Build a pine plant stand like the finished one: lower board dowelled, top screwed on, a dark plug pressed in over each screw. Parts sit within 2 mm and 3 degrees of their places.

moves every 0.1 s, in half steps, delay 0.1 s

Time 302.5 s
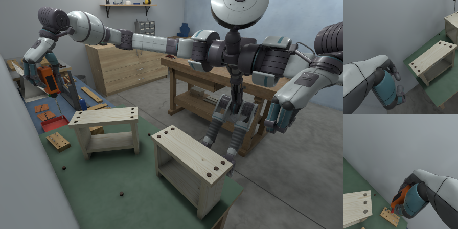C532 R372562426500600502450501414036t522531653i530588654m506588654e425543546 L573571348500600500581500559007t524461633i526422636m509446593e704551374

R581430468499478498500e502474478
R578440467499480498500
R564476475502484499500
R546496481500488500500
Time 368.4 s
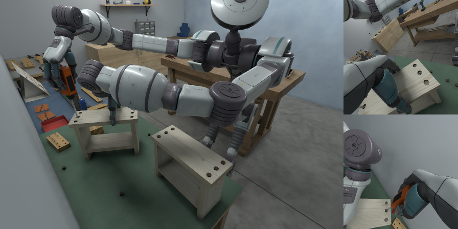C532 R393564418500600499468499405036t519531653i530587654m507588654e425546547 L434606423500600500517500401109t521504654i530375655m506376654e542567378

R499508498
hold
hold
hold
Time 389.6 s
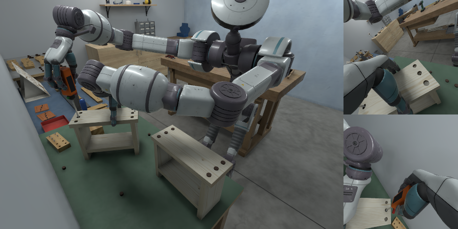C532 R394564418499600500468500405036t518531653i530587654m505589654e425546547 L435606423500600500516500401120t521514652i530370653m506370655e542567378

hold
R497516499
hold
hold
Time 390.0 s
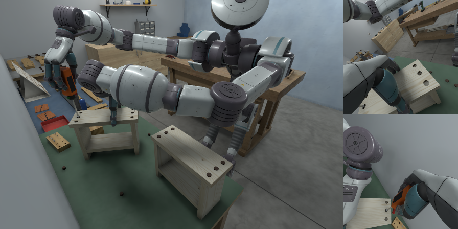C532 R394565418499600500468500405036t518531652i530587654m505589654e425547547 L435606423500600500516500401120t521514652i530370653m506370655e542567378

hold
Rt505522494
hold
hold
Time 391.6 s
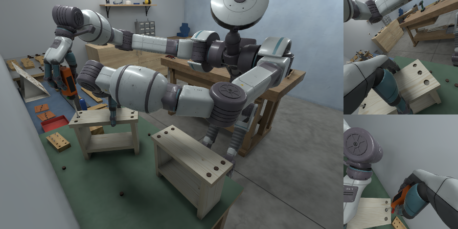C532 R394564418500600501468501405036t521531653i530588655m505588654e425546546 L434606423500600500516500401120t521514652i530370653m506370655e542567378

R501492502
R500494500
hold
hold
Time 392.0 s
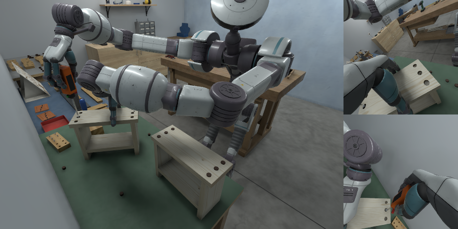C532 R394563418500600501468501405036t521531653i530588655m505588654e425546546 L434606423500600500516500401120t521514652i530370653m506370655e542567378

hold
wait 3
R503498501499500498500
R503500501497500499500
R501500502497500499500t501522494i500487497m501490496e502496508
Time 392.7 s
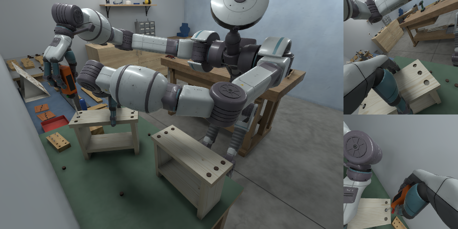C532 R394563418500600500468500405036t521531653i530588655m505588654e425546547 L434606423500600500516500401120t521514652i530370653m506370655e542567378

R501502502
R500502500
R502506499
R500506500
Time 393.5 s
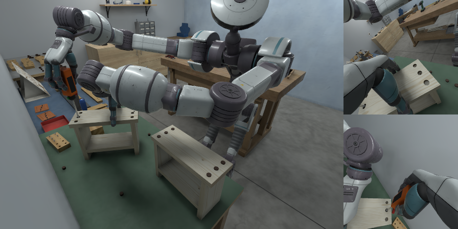C532 R394565418500600499468500405036t519531652i530587654m506589654e425546548 L435606423500600500516500401120t521514652i530370653m506370655e542567378

R498508501
R497510499
hold
R497512499
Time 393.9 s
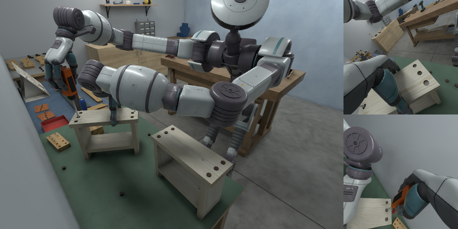C532 R394565418500600499468499405036t519531652i530587654m506589654e425546548 L435606423500600500516500401120t521514652i530370653m506370655e542567378

hold
R497514499
R497516499
hold
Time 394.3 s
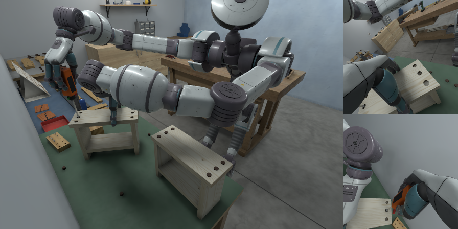C532 R394565418500600499468499405036t517531652i530587654m506589654e425547548 L435606423500600500516500401120t521514652i530370653m506370655e542567378

R496516500
R496518500t506522495i499489498m500489497
hold
hold
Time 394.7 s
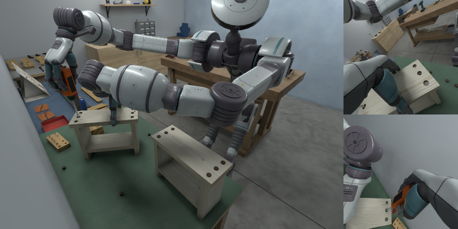C532 R394565418500600499468499405036t517531652i530587654m506589654e425547548 L435606423500600500516500401120t521514652i530370653m506370655e542567378

hold
hold
hold
hold
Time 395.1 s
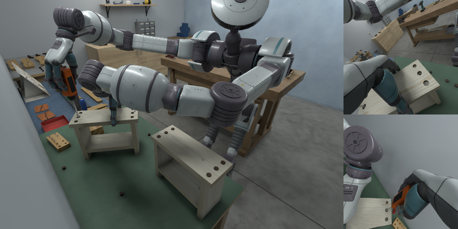C532 R394565418500600499468499405036t518531652i530587654m506589654e425547548 L435606423500600500516500401120t521514652i530370653m506370655e542567378

hold
Rt507522495
hold
hold
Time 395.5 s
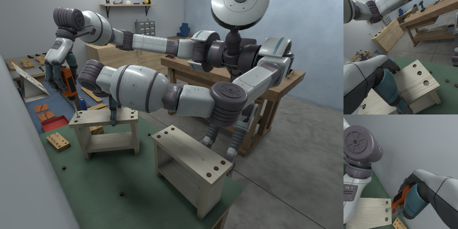C532 R394566418500600499468499405036t518531652i530587654m506589654e425547548 L435606423500600500516500401120t521514652i530370653m506370655e542567378

hold
hold
hold
hold
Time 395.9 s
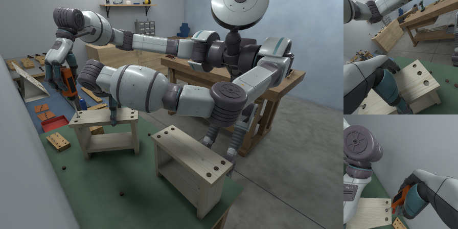C532 R394566418500600499468499405036t518531652i530587654m506589654e425547548 L435606423500600500516500401120t521514652i530370653m506370655e542567378

hold
hold
R497516499
hold
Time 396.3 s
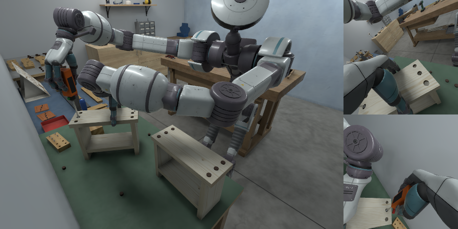C532 R394566418500600499468499405036t518531652i530587654m506589654e425547548 L435606423500600500516500401120t521514652i530370653m506370655e542567378

hold
R497518499
hold
Rt507523494m500490497
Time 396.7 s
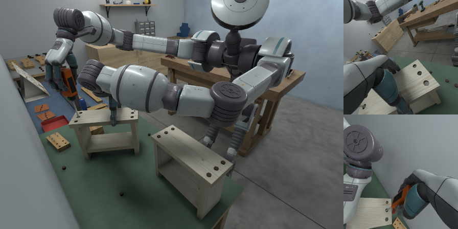C532 R394566418500600499468499405036t518531652i530587654m506589654e425547548 L435605423500600500516500401120t521514652i530370653m506370655e542567378

R496518500
hold
hold
R497520499
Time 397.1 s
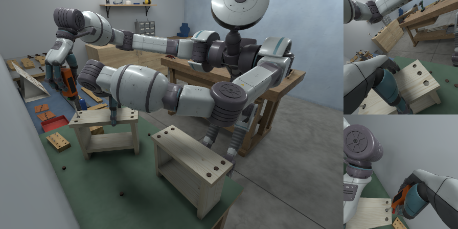C532 R394566418500600499468499405036t519531652i530587654m506589654e425547548 L435606423500600500516500401120t521514652i530370653m506370655e542567378

hold
hold
hold
R495520498
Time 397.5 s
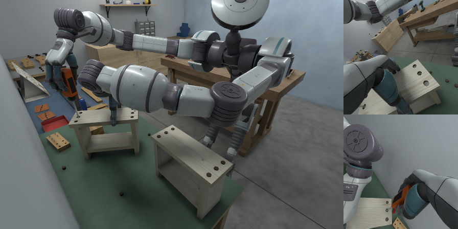C532 R394566418500600499469499405036t519531652i530587654m506589654e425547548 L435605423500600500516500401120t521514652i530370653m506370655e542567378

hold
R496522500t508522494i500488497
hold
hold
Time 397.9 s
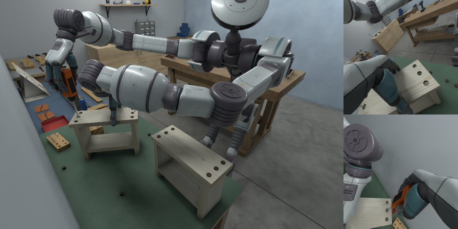C532 R394566418500600499469499405036t519531652i530587654m506589653e425547548 L435605423500600500516500401120t521514652i530370653m506370655e542567378

R497522499
hold
hold
R495522498
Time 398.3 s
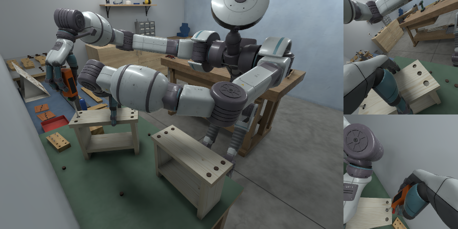C532 R394566418500600499469499405036t519531652i530587654m506589653e425547548 L435605423500600500516500401120t521514652i530370653m506370655e542567378

hold
R496524500
hold
Rt504522495i499488497m500492499
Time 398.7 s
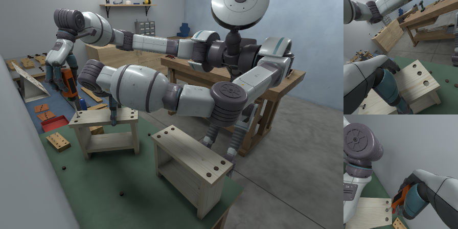C532 R394567418500600499469499405036t519531652i530587654m506589653e425547548 L435605423500600500516500401120t521514652i530370653m506370655e542567378

hold
R496524498
hold
R497524499t509522495m500490498
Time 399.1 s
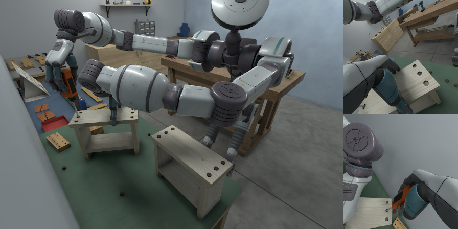C532 R394567418500600499469499405036t516531652i530586654m506590654e425547548 L435605423500600500516500401120t521514652i530370653m506370655e542567378

R496526500t507522495m500491498
hold
hold
R496526500
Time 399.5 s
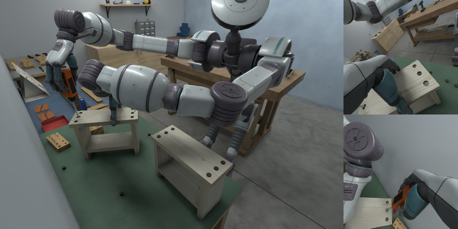C532 R394567418499600499469499405036t515531652i530586654m507590654e425548548 L435605423500600500516500401120t521514652i530370653m506370655e542567378

hold
hold
R496526500
hold
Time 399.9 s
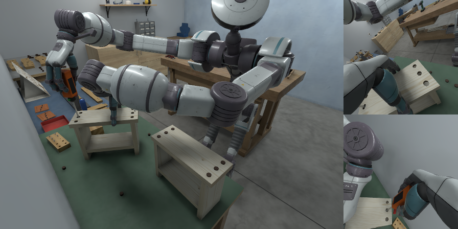C532 R394567418499600499469499405036t515531652i530586654m507590654e425548548 L435605423500600500516500401120t521514652i530370653m506370655e542567378

R497528499
hold
R496528500
hold
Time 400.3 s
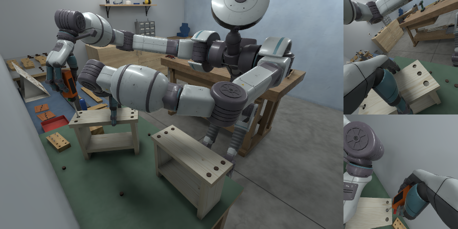C532 R394567418499600499469499405036t514531652i530586654m507590654e425548548 L435605423500600500516500401120t521514652i530370653m506370655e542567378

R496530500
R496532500
R496532500
R495534498
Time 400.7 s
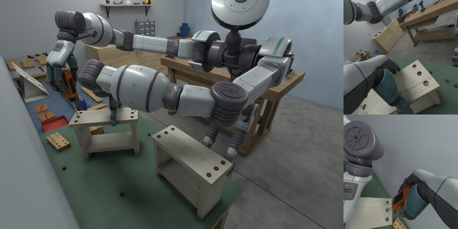C532 R394568418499600498469498405036t513531652i530586654m507591654e425548549 L435605423500600500516500401120t521514652i530370653m506370655e542567378

R495534498
hold
R494534501
hold
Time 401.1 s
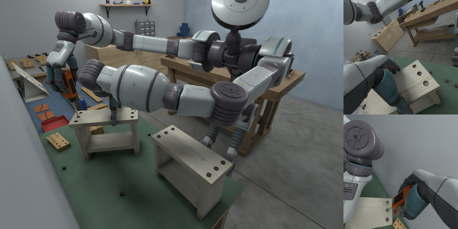C532 R394568418499600499469498405036t513532651i530585653m507591654e425548548 L435605423500600500516500401120t521514652i530370653m506370655e542567378

hold
hold
hold
hold
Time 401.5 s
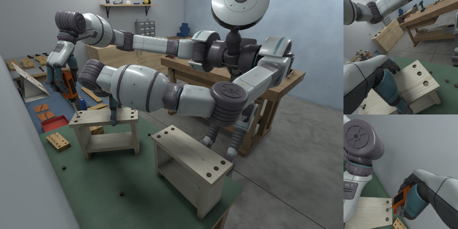C532 R394568418499600498469498405036t513532651i530585653m507591654e425548549 L435605423500600500516500401120t521514652i530370653m506370655e542567378

hold
hold
hold
hold
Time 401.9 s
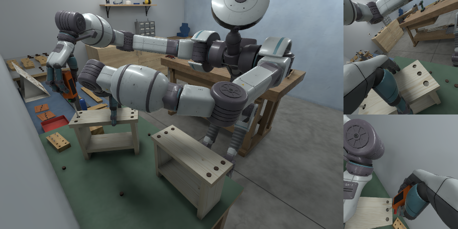C532 R394568418499600499469498405036t512532651i530585653m507591654e425548549 L435605423500600500516500401120t521514652i530370653m506370655e542567378

hold
hold
R496526500
R496522500
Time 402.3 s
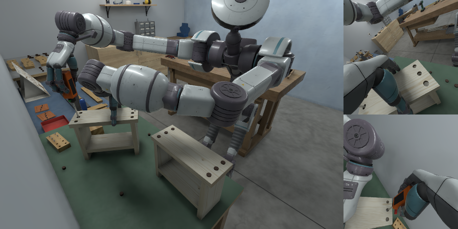C532 R394568418499600499469498405036t511532651i530585653m507591654e425548549 L435605423500600500516500401120t521514652i530370653m506370655e542567378

R495514498
R495506498
R497496499
R498484501
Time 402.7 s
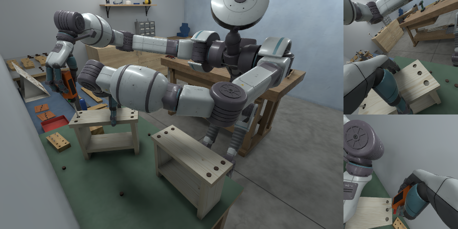C532 R393568418500600500469500405036t515531652i530586654m507590654e425548548 L434606423500600500516500401120t521514652i530370653m506370655e542567378

R500472500t506523495e503484498
R500460500t501523494i500487497m500493498
R503452501
R503450501t499522494
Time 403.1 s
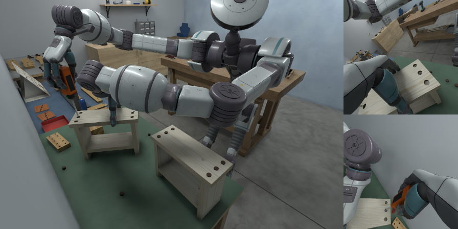C532 R393561418500600500468500405036t518531652i530587654m506590654e425545547 L434606423500600500516500401120t521514652i530370653m506370655e542567378

R500460500
R498474501
R500486500
Rt501521495m500491498
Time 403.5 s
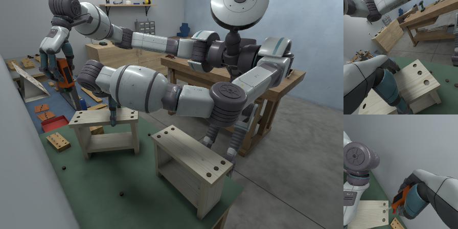C532 R393555418500600500468500405036t516532652i530587654m506590655e425543545 L434606423500600500516500401120t521514652i530370653m506370655e542567378

hold
hold
Rt501521494
hold
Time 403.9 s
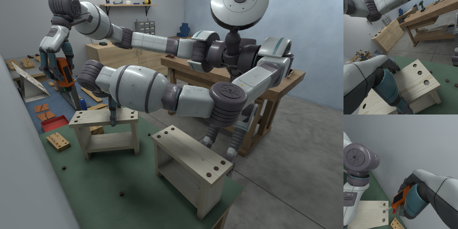C532 R394555418500600500468500405036t514532652i530586654m506591655e425543545 L434606423500600500516500401120t521514652i530370653m506370655e542567378

hold
R492504502498498501500 L500494500t500498500i500502501m500501499
R481512504498496501500t501521495 L502484499e503486498
R464526509498494501500 L503468501i500501501e501474497
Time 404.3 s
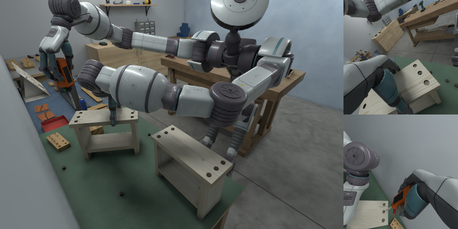C532 R392556419500600499469499405036t513532652i530586654m506591655e425544545 L434604423500600500516500401120t522512652i530371654m506371654e542566377

R448538513499490503500 L504454500500498500500
R428554523499486503500e498524508 L515442494499490498500
R414560523499484503500e498520505 L530434483500482500500
R406564525499482503500 L554440469500474500500
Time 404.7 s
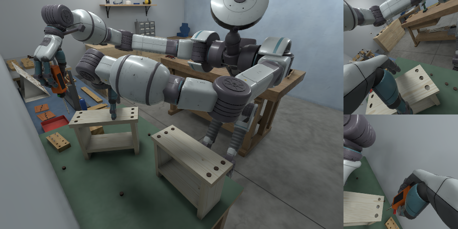C532 R375568423498600498479498402036t512531652i530586654m506591655e424548546 L438591421500600500525500403120t521512652i530374655m506371654e546559374

R408566524498482504500 L578454458500466500500
R408566524498482504500t501521494m501490497 L591466450502460499500e618488420
R410568523498482504500 L597476448502460499500e625488425
R414572523500482504500 L599484448502460499500e627490433
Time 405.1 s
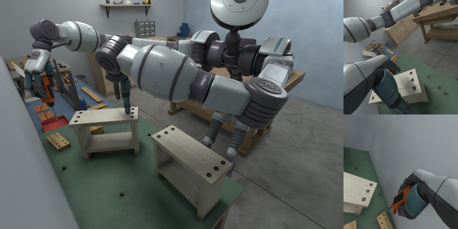C532 R359580428497600497490496401036t511532652i530585654m507591655e424553543 L454585412500600499547499412120t521512652i530374655m506371654e568556359

R422578521500482504500 L599488448502460499500e628492441
R438578517498484504500 L598490447502460499500e634488449
R456570511498488504500 L598490447502460499500
R477562508500492504500 L599490448502460499500
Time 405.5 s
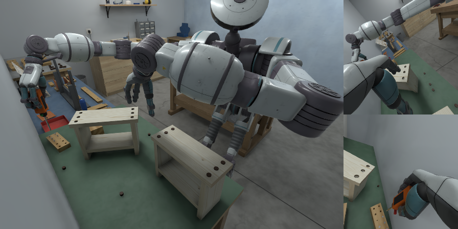C532 R345596431495600495502495400036t510532652i530585654m508591655e423559536 L474583401500600500570499429120t521512652i530374655m506371654e595554348

R493554504 L599492448502460499500
R498544501501498502500 L599492448502460499500e631484483
R500534500 L599494448502460499500
R500518500 L598494447500460500500
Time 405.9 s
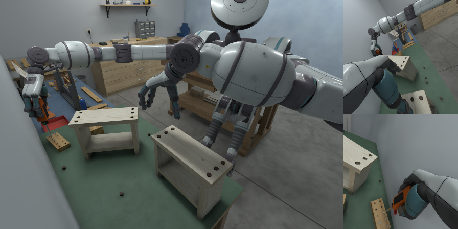C532 R344606432494600496504496400036t510532652i530585654m508591655e423564535 L494582391500600500588500452120t521512652i530374655m506371654e622552344

L598494447500460500500
R501496502 L598494447500460500500e624492512
L599494448501460497500e623490518
L599494448501460497500e619492524
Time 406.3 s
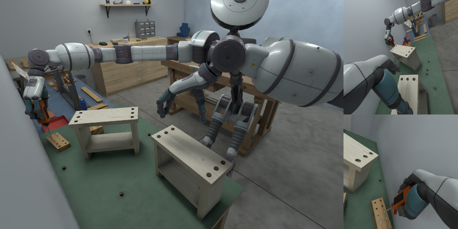C532 R344607432494600496504496400036t510532652i530585654m508591655e423564535 L515580380500600501598500480120t521512652i530374655m506371654e648551347

L598496449501460497500e615498529
Rt504521495i500490497 L597494448500460500500e612500535
L598496447499460498500e610504539
L598494447499460498500e605500544
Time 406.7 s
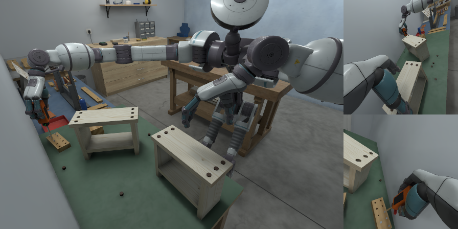C532 R344607432494600496504496400036t511531652i531585654m508591655e423564535 L535579369500600501600500509120t521512652i530374655m506371654e671551354

L598494449501460497500
L598494449502460499500
L593492449500460500500
L590494451499462498500
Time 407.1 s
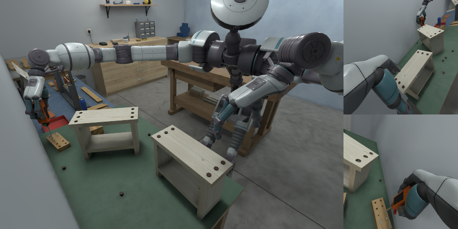C532 R344607432494600496504496400036t511531652i531585654m508591655e423564535 L555578358499600502593500537120t521512652i530374655m506371654e691552364

L583492455499466498500
L571492462499470498500
L557494470499476498500
L538496478499484498500
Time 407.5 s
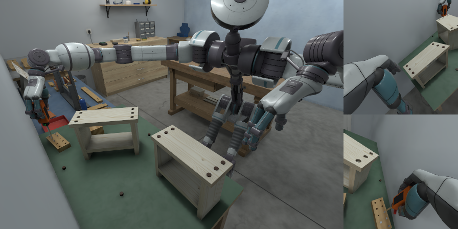C532 R344607432494600496504496400036t511531652i531585654m508591655e423564535 L571577350499600501582500557120t521512652i530374655m506371654e703554373

L524496486499490498500
L512498493
L505500497500498500500
L500500500
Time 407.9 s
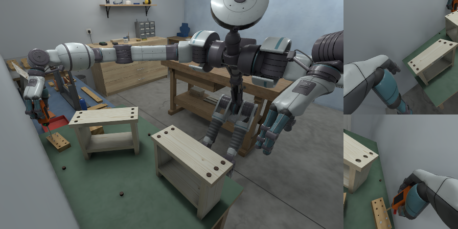C532 R344607432494600496504496400036t511531652i531585654m508591655e423564535 L573576348500600501580500560120t521512652i530374655m506371654e705554375

hold
hold
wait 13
Rt505521495i499490498m499489497
hold
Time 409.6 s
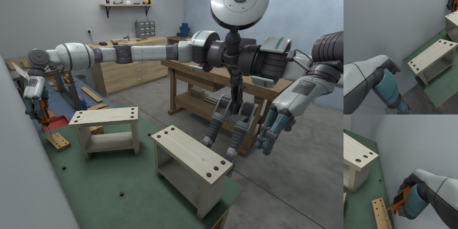C532 R344607432494600496504496400036t511531652i531585654m507591655e423564535 L573576348500600501580500560120t521512652i530374655m506371654e705554374

hold
hold
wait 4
Rt502521495i500489497
hold
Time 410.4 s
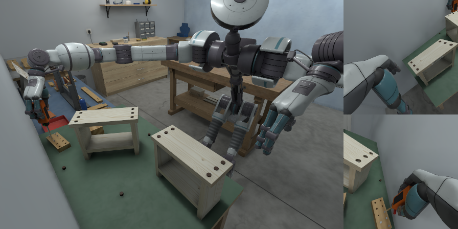C532 R344607432494600496504496400036t512531652i530586654m507591655e423564535 L573576348500600501580500560120t521512652i530374655m506371654e705554374

hold
hold
hold
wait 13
Rt501521495
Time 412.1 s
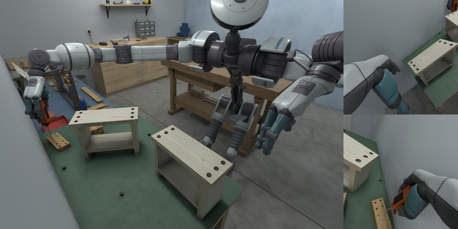C532 R344607432494600496504496400036t512531652i531585654m507591655e423564535 L573576348500600501580500560120t521512652i530374655m506371654e705554374

hold
hold
hold
hold
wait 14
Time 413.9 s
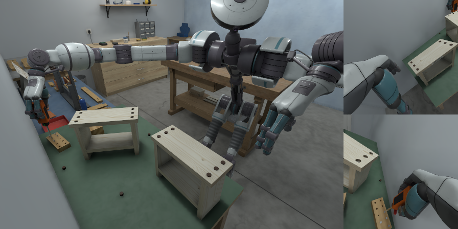C532 R344607432494600496504496400036t510531652i530585654m507591655e423564535 L573576348500600501580500560120t521512652i530374655m506371654e705554374

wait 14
Rt504521495i499490498m501489497
hold
hold
hold
